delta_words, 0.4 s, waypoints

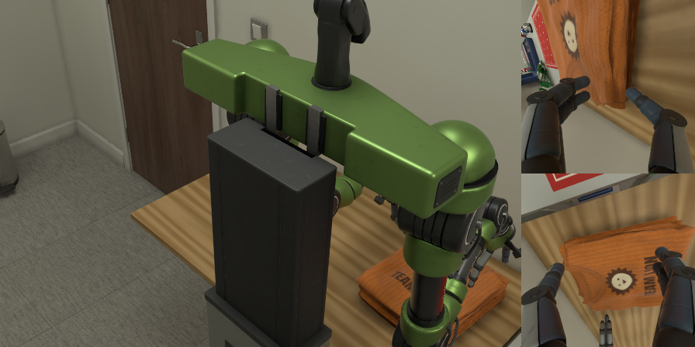R 580 1136 1182, 0 100 1, -84 0 -55, 126, tips 0 -72 145, 12 71 147, -12 71 147. L 448 1219 1444, 38 72 -58, -37 70 62, 50, tips 0 34 145, 12 -33 146, -12 -33 146. Base. Camera 2109, 0 58 82, 100 0 0

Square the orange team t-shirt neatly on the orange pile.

R right 0 close 1t500501500i500499500m500499500 L right 9 down 4 near 2 tipnear 4 ccw 8 tipright 1 open 1t500500500i500500500m500500500 B500500500
